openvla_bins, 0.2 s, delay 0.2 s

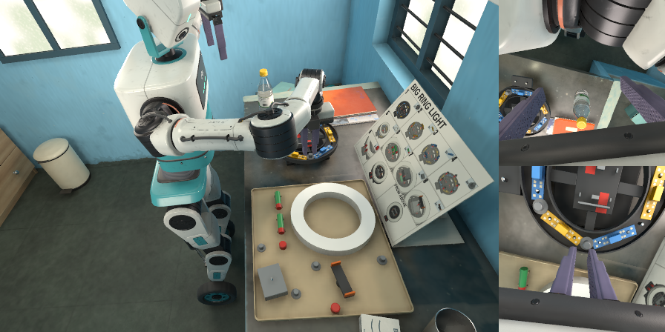R 201 -53 986, 12 69 71, 99 -17 0, 19. L -117 -420 1056, 12 69 71, -40 -62 67, 128. Base. Camera 789, -11 -69 -71

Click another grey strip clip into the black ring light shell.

106 163 107 122 97 97 39 128 128 128 128 128 128 255 128 128 128
